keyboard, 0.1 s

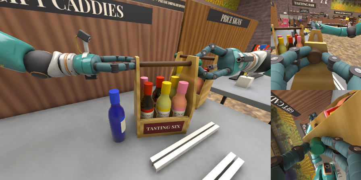R 201 47 298, -99 0 -10, 4 93 -37, 19, tips 0 -18 145, 12 18 146, -12 19 146. L -15 48 274, 99 2 11, 11 0 -99, 17, tips 0 18 144, 12 -17 145, -12 -17 146. Base. Head -11 26. Camera 294, 0 43 90, 100 0 0

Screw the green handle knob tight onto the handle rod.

R> s1 k2 x15 L> x15
